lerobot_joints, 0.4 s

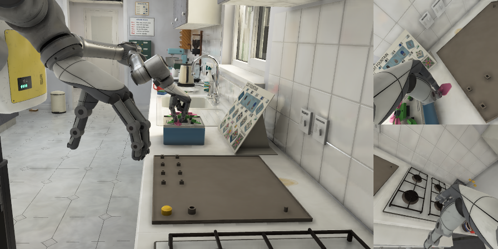R joints 66 108 -70 101 -88 48 -155, 547 -526 302, 0 0 -100, 98 -18 0, 104, tips 9 -10 133, 25 112 135, 6 113 135, -11 113 131. L joints 58 68 -71 129 42 -83 85, 590 272 155, -9 10 -99, -98 -16 8, 0, tips 17 -41 134, 17 -60 135, 7 -49 67, -11 -46 60. Torso joints 850. Base. Camera 712 -1043 479, -6 97 -25, 100 7 3
{"right_j1.pos": 65.7, "right_j2.pos": 108.4, "right_j3.pos": -69.8, "right_j4.pos": 101.1, "right_j5.pos": -88.0, "right_j6.pos": 48.2, "right_j7.pos": -155.1, "right_grip.pos": 100, "right_thumb_x.pos": 8.8, "right_thumb_y.pos": -10.0, "right_thumb_z.pos": 133.1, "right_index_x.pos": 24.9, "right_index_y.pos": 112.3, "right_index_z.pos": 134.9, "right_middle_x.pos": 6.5, "right_middle_y.pos": 112.7, "right_middle_z.pos": 135.3, "right_ring_x.pos": -11.4, "right_ring_y.pos": 113.1, "right_ring_z.pos": 131.3, "left_j1.pos": 57.8, "left_j2.pos": 68.4, "left_j3.pos": -70.6, "left_j4.pos": 128.6, "left_j5.pos": 42.1, "left_j6.pos": -82.7, "left_j7.pos": 84.7, "left_grip.pos": 0, "left_thumb_x.pos": 16.9, "left_thumb_y.pos": -40.8, "left_thumb_z.pos": 134.1, "left_index_x.pos": 17.4, "left_index_y.pos": -59.9, "left_index_z.pos": 135.4, "left_middle_x.pos": 7.3, "left_middle_y.pos": -48.9, "left_middle_z.pos": 67.5, "left_ring_x.pos": -10.7, "left_ring_y.pos": -46.2, "left_ring_z.pos": 60.2, "t1.pos": 850.1, "forward.pos": 0.0, "left.pos": 0.0, "turn_left.pos": 0.0}

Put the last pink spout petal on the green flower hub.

{"right_j1.pos": 65.7, "right_j2.pos": 108.4, "right_j3.pos": -69.8, "right_j4.pos": 101.0, "right_j5.pos": -88.2, "right_j6.pos": 48.2, "right_j7.pos": -155.0, "right_grip.pos": 100, "right_thumb_x.pos": 8.8, "right_thumb_y.pos": -9.9, "right_thumb_z.pos": 133.1, "right_index_x.pos": 24.9, "right_index_y.pos": 112.2, "right_index_z.pos": 134.9, "right_middle_x.pos": 6.5, "right_middle_y.pos": 112.7, "right_middle_z.pos": 135.4, "right_ring_x.pos": -11.4, "right_ring_y.pos": 113.1, "right_ring_z.pos": 131.4, "left_j1.pos": 55.5, "left_j2.pos": 81.8, "left_j3.pos": -68.2, "left_j4.pos": 123.7, "left_j5.pos": 49.1, "left_j6.pos": -71.2, "left_j7.pos": 70.9, "left_grip.pos": 0, "left_thumb_x.pos": 17.9, "left_thumb_y.pos": -54.8, "left_thumb_z.pos": 129.1, "left_index_x.pos": 20.5, "left_index_y.pos": -45.4, "left_index_z.pos": 129.5, "left_middle_x.pos": 7.2, "left_middle_y.pos": -48.9, "left_middle_z.pos": 67.4, "left_ring_x.pos": -10.6, "left_ring_y.pos": -45.8, "left_ring_z.pos": 60.3, "t1.pos": 850.5, "forward.pos": -0.2, "left.pos": 0.0, "turn_left.pos": 0.0}
